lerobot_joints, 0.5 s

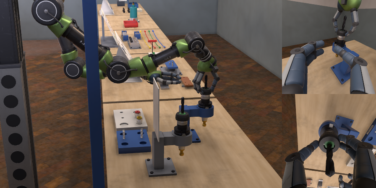R joints 5 40 74 13 -77 161, 747 -255 1030, -1 0 -100, -96 -27 1, 46, tips 0 -32 145, 12 30 146, -12 31 147. L joints -18 10 88 80 -58 14, 650 -104 1030, 82 -57 -9, -57 -82 -2, 24, tips 0 21 145, 12 -20 146, -12 -20 147. Torso joints 667. Base. Camera 153 -1965 1640, 16 93 -33, 98 -18 -1
{"right_j1.pos": 5.0, "right_j2.pos": 40.4, "right_j3.pos": 74.3, "right_j4.pos": 13.4, "right_j5.pos": -77.1, "right_j6.pos": 161.1, "right_grip.pos": 36, "right_thumb_x.pos": 0.0, "right_thumb_y.pos": -32.4, "right_thumb_z.pos": 144.9, "right_index_x.pos": 11.5, "right_index_y.pos": 29.7, "right_index_z.pos": 146.3, "right_middle_x.pos": -11.5, "right_middle_y.pos": 31.1, "right_middle_z.pos": 146.6, "left_j1.pos": -18.1, "left_j2.pos": 10.0, "left_j3.pos": 87.6, "left_j4.pos": 79.8, "left_j5.pos": -58.2, "left_j6.pos": 14.2, "left_grip.pos": 19, "left_thumb_x.pos": 0.0, "left_thumb_y.pos": 20.9, "left_thumb_z.pos": 145.2, "left_index_x.pos": 11.5, "left_index_y.pos": -19.7, "left_index_z.pos": 146.3, "left_middle_x.pos": -11.5, "left_middle_y.pos": -19.8, "left_middle_z.pos": 146.6, "t1.pos": 667.1, "forward.pos": 0.0, "left.pos": 0.0, "turn_left.pos": 0.0}

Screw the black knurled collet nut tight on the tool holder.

{"right_j1.pos": 8.6, "right_j2.pos": 49.0, "right_j3.pos": 58.2, "right_j4.pos": 38.9, "right_j5.pos": -95.4, "right_j6.pos": 110.5, "right_grip.pos": 40, "right_thumb_x.pos": 0.0, "right_thumb_y.pos": -34.4, "right_thumb_z.pos": 144.9, "right_index_x.pos": 11.5, "right_index_y.pos": 32.7, "right_index_z.pos": 146.3, "right_middle_x.pos": -11.5, "right_middle_y.pos": 34.1, "right_middle_z.pos": 146.6, "left_j1.pos": -18.0, "left_j2.pos": 10.1, "left_j3.pos": 87.4, "left_j4.pos": 79.8, "left_j5.pos": -58.2, "left_j6.pos": 14.1, "left_grip.pos": 19, "left_thumb_x.pos": 0.0, "left_thumb_y.pos": 21.4, "left_thumb_z.pos": 145.1, "left_index_x.pos": 11.5, "left_index_y.pos": -19.8, "left_index_z.pos": 146.3, "left_middle_x.pos": -11.5, "left_middle_y.pos": -20.2, "left_middle_z.pos": 146.5, "t1.pos": 667.1, "forward.pos": -0.1, "left.pos": 0.0, "turn_left.pos": 0.0}
